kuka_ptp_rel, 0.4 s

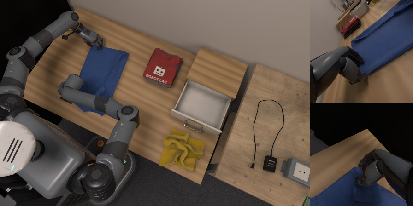R joints 68 -2 -90 88 68 -47 -6, 283 289 18, 3 -8 -100, -34 94 -8, 34, tips 17 21 123, 26 72 125, 6 72 125, -15 72 121. L joints 44 56 -45 53 114 -69 -82, 610 390 17, 1 -5 -100, -34 94 -5, 32, tips 17 -23 123, 26 -71 125, 6 -71 125, -15 -71 121. Torso joints 633. Base. Camera 221 -353 1196, 25 18 -95, 58 -81 0

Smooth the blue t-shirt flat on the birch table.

R: PTP_REL {A1 -0.02, A2 0.30, A3 0.03, A4 0.24, A5 0.05, A6 0.00, A7 -0.08}
R: GRIP(24.0)
R: SET_thumb({thumb_x 0.1, thumb_y 4.9, thumb_z 0.0})
R: SET_index({index_x -0.2, index_y -6.0, index_z -0.2})
R: SET_middle({middle_x 0.0, middle_y -5.8, middle_z -0.1})
R: SET_ring({ring_x -0.5, ring_y -4.3, ring_z 0.0})
L: PTP_REL {A1 0.02, A2 0.00, A3 -0.02, A4 0.10, A5 -0.04, A6 0.04, A7 0.12}
L: GRIP(23.6)
L: SET_thumb({thumb_x 0.3, thumb_y -4.2, thumb_z -0.8})
L: SET_index({index_x -0.5, index_y 4.7, index_z -0.2})
L: SET_middle({middle_x 0.0, middle_y 6.0, middle_z -0.1})
L: SET_ring({ring_x -0.3, ring_y 4.2, ring_z 0.0})
